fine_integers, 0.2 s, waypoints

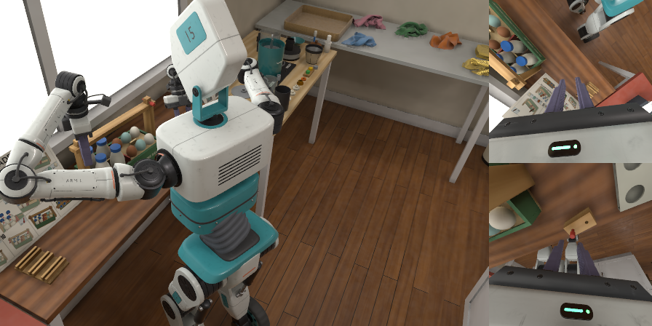R 458 -200 112, -41 13 -90, -29 -96 0, 34. L 310 291 323, 0 0 -100, -96 28 0, 26. Base. Camera -727 678 1184, 53 -56 -64, -69 -73 6
45751,-19967,11235,-29681,4373,6755,3424,30979,29052,32260,-18873,25065,-37,2578,0,0,0

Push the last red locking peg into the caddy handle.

45425,-20191,10561,-29250,4667,7773,3424,30958,29050,32264,-18880,25072,-32,2579,-2,5,4
